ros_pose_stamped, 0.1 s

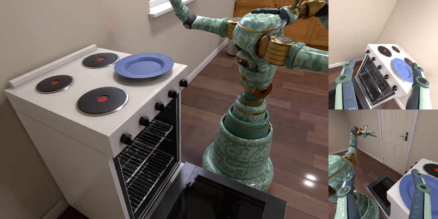R 367 -162 623, -7 97 -21, 100 7 0, 83, tips 0 -50 96, 0 49 97. L 267 298 611, 97 -10 -21, 0 -90 44, 83, tips 0 50 96, 0 -49 97. Camera 680 843 783, -17 -79 -59, -97 24 -5
right_pose: {position: {x: 0.3665, y: -0.1618, z: 0.6234}, orientation: {x: -0.530, y: -0.571, z: -0.426, w: 0.460}}
right_gripper: {position: 0.0832}
right_thumb: {thumb_x: 0.0000, thumb_y: -0.0495, thumb_z: 0.0964}
right_index: {index_x: 0.0000, index_y: 0.0490, index_z: 0.0969}
left_pose: {position: {x: 0.2669, y: 0.2984, z: 0.6107}, orientation: {x: 0.765, y: 0.140, z: 0.604, w: 0.175}}
left_gripper: {position: 0.0832}
left_thumb: {thumb_x: 0.0000, thumb_y: 0.0497, thumb_z: 0.0964}
left_index: {index_x: 0.0000, index_y: -0.0494, index_z: 0.0967}

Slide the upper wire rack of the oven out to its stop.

right_pose: {position: {x: 0.3672, y: -0.1620, z: 0.6230}, orientation: {x: -0.530, y: -0.571, z: -0.426, w: 0.460}}
left_pose: {position: {x: 0.3292, y: 0.3005, z: 0.5947}, orientation: {x: 0.772, y: 0.152, z: 0.572, w: 0.229}}
